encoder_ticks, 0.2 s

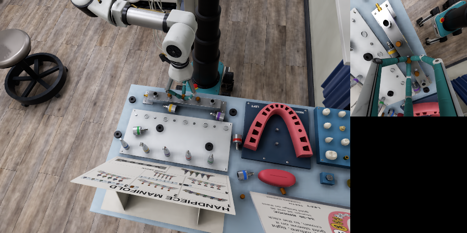R joints 62 29 -84 112 64 -92 -40, 482 -24 53, 0 0 -100, -53 85 0, 13, tips 0 -12 199, 12 6 199, -12 7 200. Torso joints 492. Base. Camera 967 117 868, -42 -17 -89, -22 97 -8
2750,2375,1091,3322,2775,1004,1589,13,0,-12,199,12,6,199,-12,7,200,492,0,0,2048

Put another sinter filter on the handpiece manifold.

2759,2377,1103,3331,2788,991,1608,17,0,-14,199,13,7,199,-13,8,199,492,0,0,2048
